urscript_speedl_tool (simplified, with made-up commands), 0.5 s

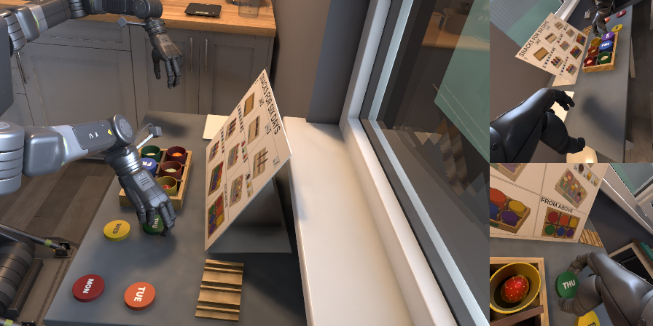R -153 627 650, 0 100 0, 79 0 -62, 51, tips 15 12 124, 24 78 125, 6 79 125, -10 40 58, -21 40 53. L -215 499 1168, 0 100 0, -68 1 73, 64, tips 15 -7 124, 24 -86 125, 6 -86 125, -10 -40 66, -21 -39 59. Base. Camera 641, 5 56 82, 100 -8 0

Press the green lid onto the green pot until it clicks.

right: speedl(in_tool([0.013, -0.016, -0.085, 0.05, 0.00, -0.02]), a=5)
right: rq_move(157)
right: set_thumb([-0.002, -0.005, 0.002])
right: set_index([0.001, 0.003, 0.001])
right: set_middle([0.000, 0.000, 0.000])
right: set_ring([-0.002, 0.004, -0.001])
right: set_little([-0.001, 0.001, 0.002])
left: speedl(in_tool([-0.001, -0.001, 0.000, 0.00, 0.00, 0.00]), a=5)
left: rq_move(84)
left: set_thumb([0.000, 0.000, 0.000])
left: set_index([0.000, 0.000, 0.000])
left: set_middle([0.000, 0.000, 0.000])
left: set_ring([0.000, 0.000, 0.000])
left: set_little([0.000, 0.000, 0.000])
set_base([0.000, 0.000, 0.000])
